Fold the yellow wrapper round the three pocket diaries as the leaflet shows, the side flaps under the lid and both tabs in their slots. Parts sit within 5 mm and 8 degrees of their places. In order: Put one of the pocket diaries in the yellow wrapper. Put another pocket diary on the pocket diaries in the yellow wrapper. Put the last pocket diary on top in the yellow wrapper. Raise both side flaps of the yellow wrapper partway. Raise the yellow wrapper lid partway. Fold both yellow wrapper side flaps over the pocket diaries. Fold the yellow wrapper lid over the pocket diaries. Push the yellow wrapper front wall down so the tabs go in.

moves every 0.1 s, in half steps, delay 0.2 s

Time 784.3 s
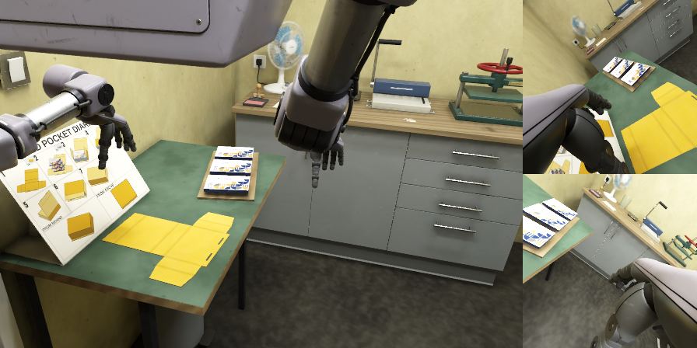C526 R539617496500600500526500596096t515488623i526605624m505606625r484606622l460602603e516546397 L411599479500600500474500404096t515512623i526395624m505394625r484394622l460398603e388558376

hold
R523500493
R560500482
R581494469
R577484459
R561472447
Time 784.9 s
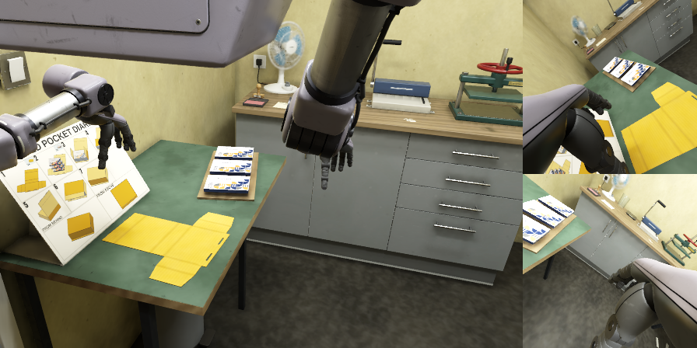C526 R547617493500600500526500596096t515488623i526605624m505606625r484606622l460602603e519547396 L411599479500600500474500404096t515512623i526395624m505394625r484394622l460398603e388558376

R552462438
R547456433
R547456431
R533468449
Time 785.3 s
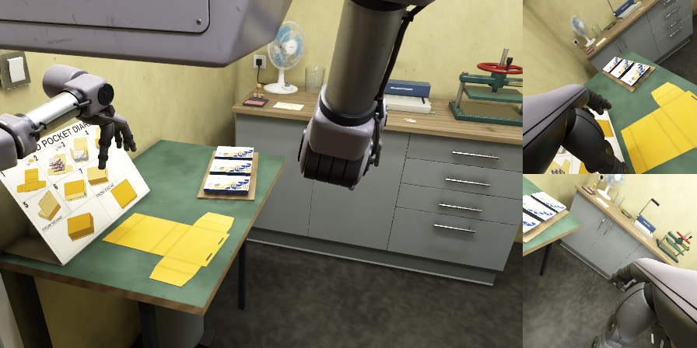C526 R560610481500600500526500596096t515488623i526605624m505606625r484606622l460602603e525554385 L411599479500600500474500404096t515512623i526395624m505394625r484394622l460398603e388558376

R513486478
hold
hold
hold
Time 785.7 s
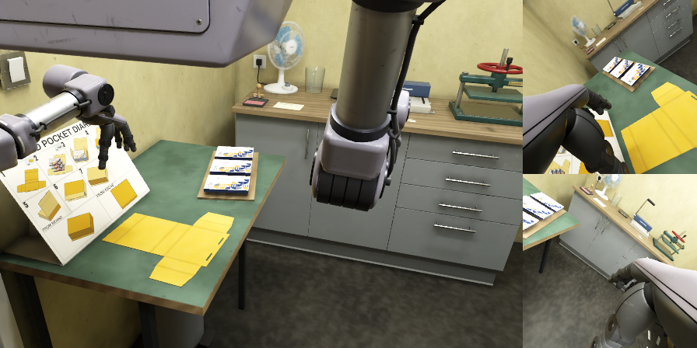C526 R566604473500600500526500596096t515488623i526605624m505606625r484606622l460602603e528558375 L411599479500600500474500404096t515512623i526395624m505394625r484394622l460398603e388558376

B501499501
B505496504
B511491508
B516486512
B521482515
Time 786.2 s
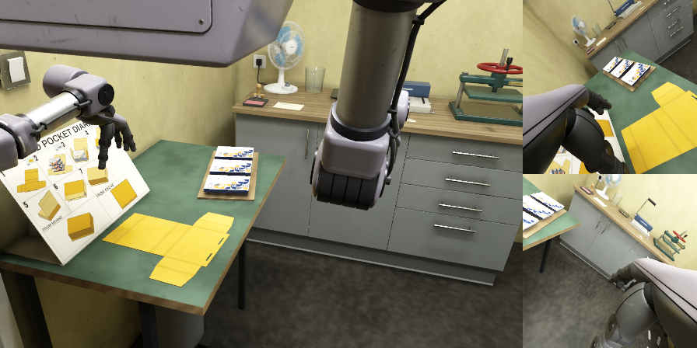C526 R566605474500600500526500597096t515488623i526605624m505606625r484606622l460602603e529558376 L411600479500600500474500403096t515512623i526395624m505394625r484394622l460398603e388558376

B526478519
B531475523
B535471526
B539468528
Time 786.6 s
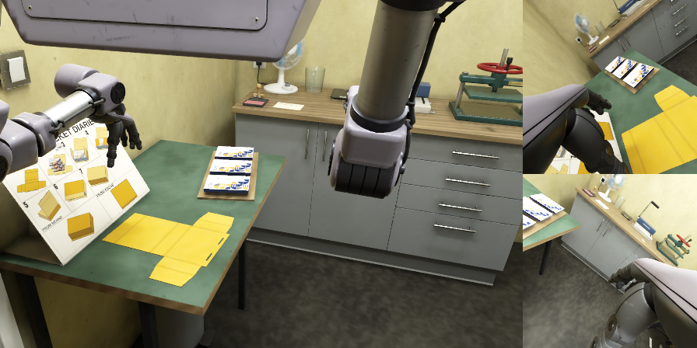C526 R570605485500600500522500598096t515488623i526605624m505606625r484606622l460602603e537558386 L415599483500600500478500402096t515512623i526395624m505394625r484394622l460398603e397558379

B542465531
B546462534
B548461536
B552458538
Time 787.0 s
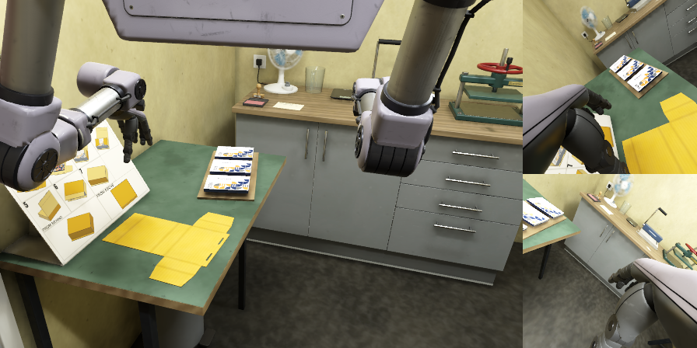C526 R576605509500600500512500599096t515488623i526605624m505606625r484606622l460602603e555558410 L422599492500600500488500401096t515512623i526395624m505394625r484394622l460398603e417558388

B554456539
B554456539
B555456540
B557455542
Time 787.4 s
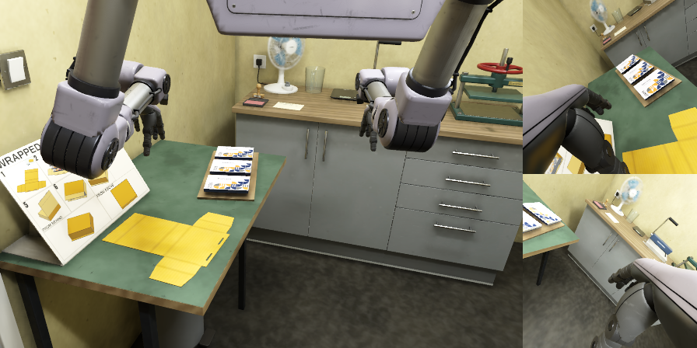C526 R580604535500600500501500600096t515488623i526605624m505606625r484606622l460602603e568558431 L429599502500600500499500400096t515512623i526395624m505394625r484394622l460398603e432558397

B555456541
B555456540
B554457539
B552458538
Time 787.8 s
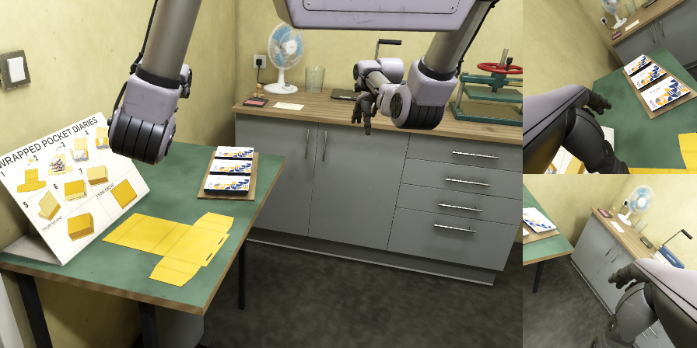C526 R581605566500600500489500599096t515488623i526605624m505606625r484606622l460602603e582558462 L435599514500600500511500401096t515512623i526395624m505394625r484394622l460398603e451558411

B550459537
B547461535
B543465531
B540467529
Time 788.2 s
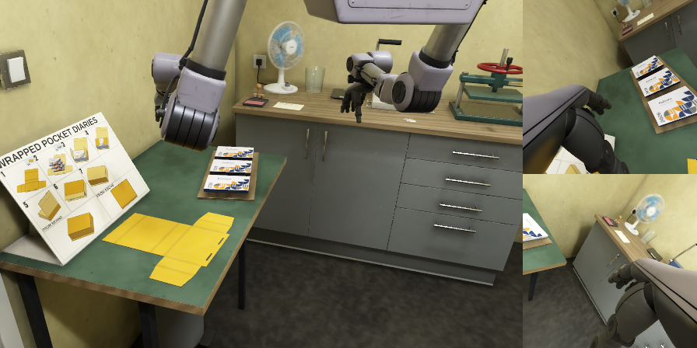C526 R579605596500600500477500597096t515488623i526605624m505606625r484606622l460602603e592558492 L440599527500600500523500403096t515512623i526395624m505394625r484394622l460398603e468558426

B535471527
B530475523
B526478519
B522481516
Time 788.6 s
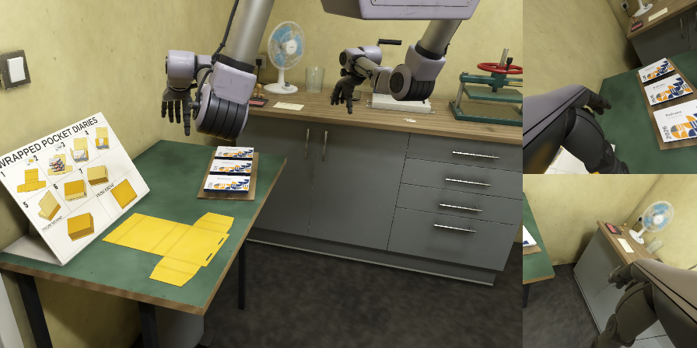C526 R575604619500600500469500595096t515488623i526605624m505606625r484606622l460602603e597558517 L443599538500600500531500405096t515512623i526395624m505394625r484394622l460398603e480558439

B517486513
B512491509
B506495504
hold
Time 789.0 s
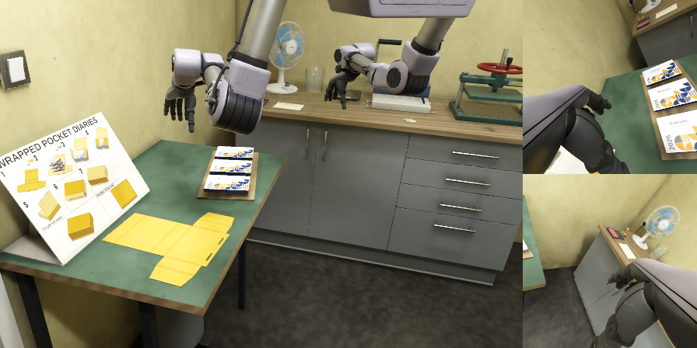C526 R571604631500600500464500593096t515488623i526605624m505606625r484606622l460602603e599558531 L443599544500600500536500407096t515512623i526395624m505394625r484394622l460398603e486558447

hold
hold
hold
hold
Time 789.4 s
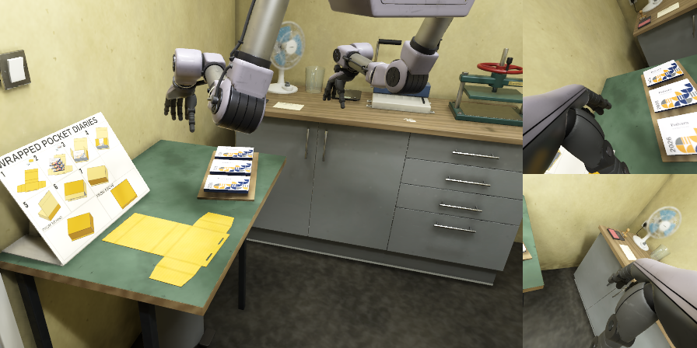C526 R571605633500600500463500593096t515488623i526605624m505606625r484606622l460602603e599558532 L443599544500600500537500407096t515512623i526395624m505394625r484394622l460398603e487558449

hold
R500502500 L500502500
R500510500e500510500 L500510500e500510500
R500524500e500526500 L500524500e500524500
R500536500e500538500 L500536500e500538500
R500546500e500542500 L500546500e502542500
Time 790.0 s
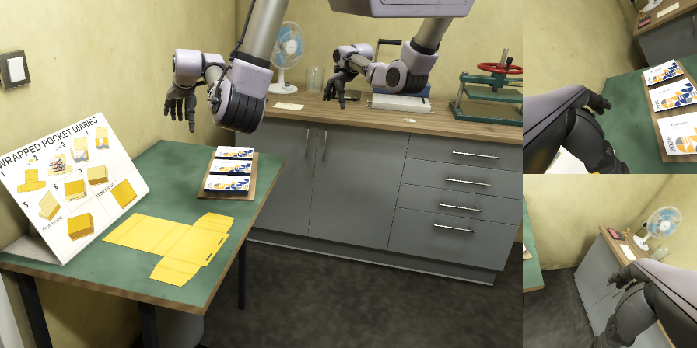C526 R571606633500600500463500593096t515488623i526605624m505606625r484606622l460602603e599560533 L443601544500600500537500407096t515512623i526395624m505394625r484394622l460398603e487560449

R500550500e500542500 L500550500e504542501
R500548500e500540500 L500548500e504542501
R500544500e500540500 L500544500e502540500
R500538500e500540500 L500538500e500540500
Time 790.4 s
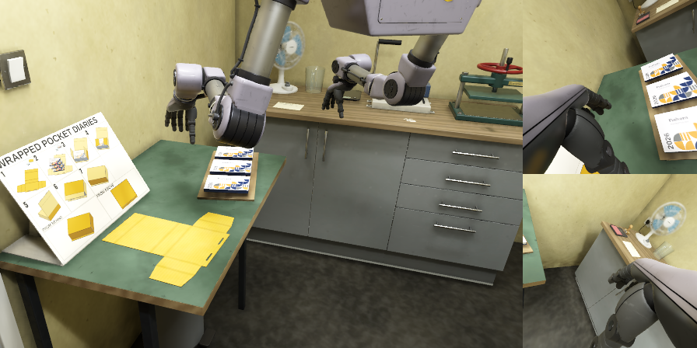C526 R571615633500600500463500593096t515488623i526605624m505606625r484606622l460602603e599567533 L443610544500600500537500407096t515512623i526395624m505394625r484394622l460398603e487568449

R500538500e500540500 L500538500e500540498
R500538500e500540500 L500538500e500540500
R500540500e500540500 L500540500e500540500
R500540500e500540500 L500540500e500540500
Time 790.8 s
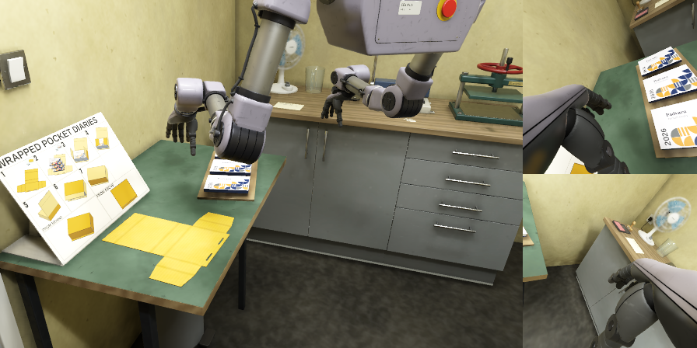C526 R571626633500600500463500593096t515488623i526605624m505606625r484606622l460602603e599578533 L443621544500600500537500407096t515512623i526395624m505394625r484394622l460398603e487579449

R500538500e500540500 L500538500e500540500
R500540500e500542500 L500540500e500540500
R500540500e500540500 L500540500e500540500
R500538500e500542500 L500538500e498540498
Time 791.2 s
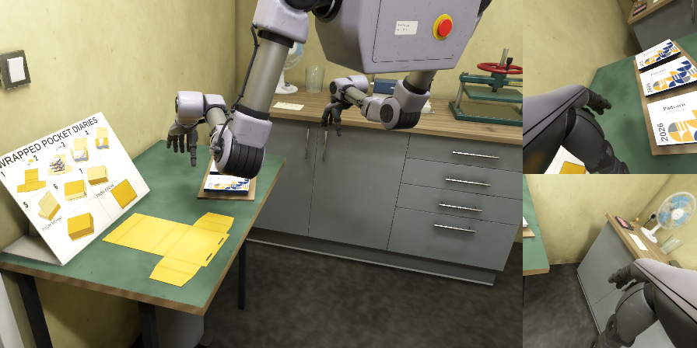C526 R571633633500600500463500593096t515488623i526605624m505606625r484606622l460602603e599585533 L444628544500600500537500407096t515512623i526395624m505394625r484394622l460398603e487585449

R500528500e500542500 L500528500e496540499
R500516500e500528500 L500516500e496526499
hold
hold
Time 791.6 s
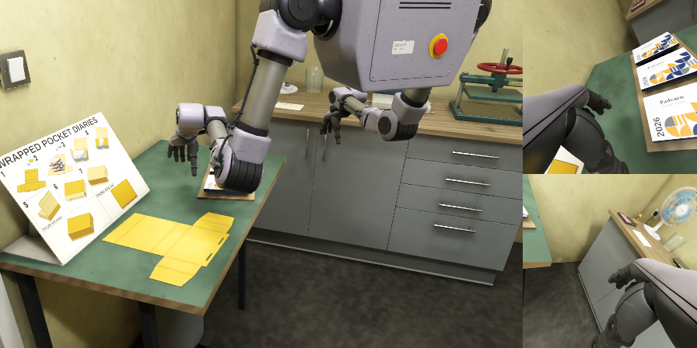C526 R571641633500600500463500593096t515488623i526605624m505606625r484606622l460602603e599594533 L444636544500600500537500407096t515512623i526395624m505394625r484394622l460398603e487594449

hold
hold
hold
Lt500501500i500499500
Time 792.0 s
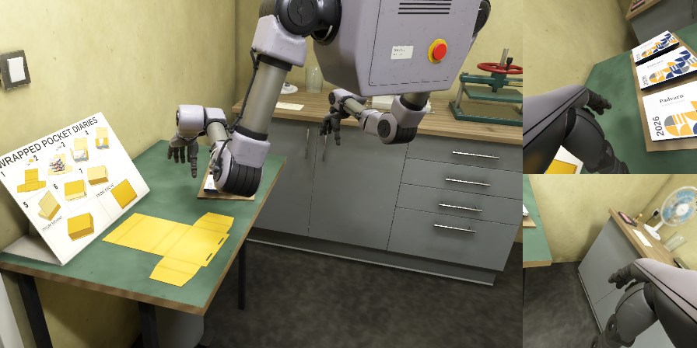C526 R571642633500600500463500593096t515488623i526605624m505606625r484606622l460602603e599595533 L444637544500600500537500407096t515512623i526395624m505394625r484394622l460398603e487595449

Lt500506498i501492496m500495498r500498499
Lt500515492i502480488m500486492r499492495l499496497
Lt500522487i503478485m500479486r499486491l498489492
Lt500519487i503479482m500480484r498478484l496482485
Lt500512490m500488489r498484488l496481483
Lm500492493
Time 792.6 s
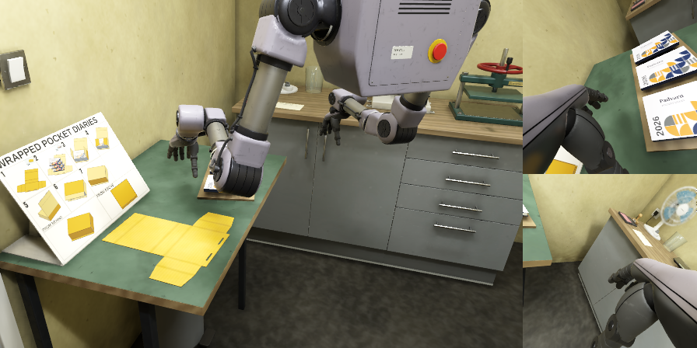C526 R571642633500600500463500593096t515488623i526605624m505606625r484606622l460602603e599595533 L444637544500600500537500407096t515530614i528376615m505377615r483383615l459393600e487595449

Lr499494494
Ll499496495
L502494482500494500500
L503482447500480500500r500499499l499497496
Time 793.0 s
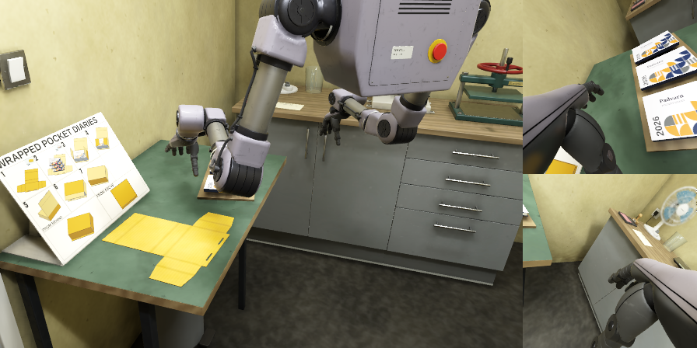C526 R571642633500600500463500593096t515488623i526605624m505606625r484606622l460602603e599595533 L444637544500600500537500407096t515538607i529368604m505367606r481369603l456378586e487595449

L505478417500472500500
L505486406500470500500
L505494404500468500500
L505504404500466500500
